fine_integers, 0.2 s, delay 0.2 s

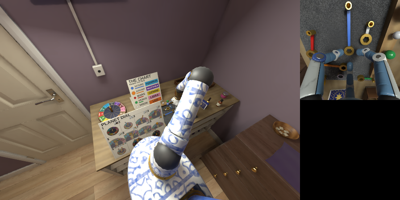R 366 -358 54, 1 0 -100, 84 -55 1, 38, tips 0 -27 147, 23 13 147, -23 13 147. Base. Camera 7 112 808, 56 -33 -76, -50 -87 0
36642,-35821,5392,27609,14930,89,3776,0,-2686,14667,2331,1328,14688,-2344,1332,14669,0,0,0

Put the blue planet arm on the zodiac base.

36607,-35810,5169,27676,14882,92,3789,0,-2705,14671,2366,1338,14699,-2380,1320,14700,5,6,-1
